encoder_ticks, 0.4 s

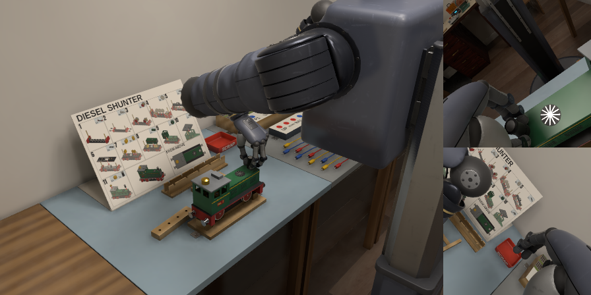R joints 51 85 -57 130 66 -55 31, 439 -300 333, 0 0 -100, 94 34 0, 78, tips 15 0 124, 24 93 126, 7 93 126, -10 40 66, -21 39 59. L joints 64 -12 -96 47 104 -92 -122, 398 -104 131, -1 0 -100, 100 -2 -1, 13, tips 15 -33 124, 25 -60 126, 6 -61 125, -10 -43 56, -22 -42 50. Torso joints 821. Base. Camera -257 766 774, 58 -66 -48, -75 -66 0
2633,3017,1398,3532,2803,1426,2397,78,15,0,124,24,93,126,7,93,126,-10,40,66,-21,39,59,2781,1906,953,2582,3231,998,660,13,15,-33,124,25,-60,126,6,-61,125,-10,-43,56,-22,-42,50,821,0,0,2048

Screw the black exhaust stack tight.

2634,3017,1399,3533,2802,1424,2398,78,15,0,124,24,93,126,7,93,126,-10,40,65,-21,39,59,2759,2019,1012,2730,3230,1133,918,22,15,-28,124,25,-65,126,6,-66,125,-10,-43,56,-21,-42,50,821,0,0,2048
